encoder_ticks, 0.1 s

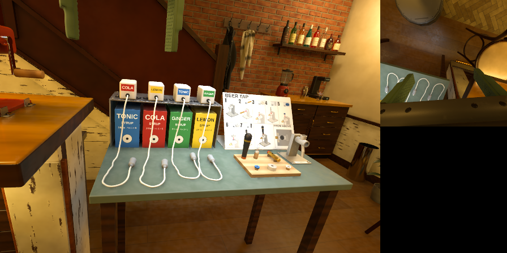R joints -40 20 58 0 102 40, 453 244 430, 0 0 -100, 0 100 0, 110. Torso joints 473. Base. Camera 186 330 411, 76 -56 -32, -56 -82 11
1597,2274,2708,2047,3210,2499,110,473,0,0,2048

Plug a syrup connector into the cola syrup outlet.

1599,2276,2706,2048,3211,2497,110,473,35,5,2017
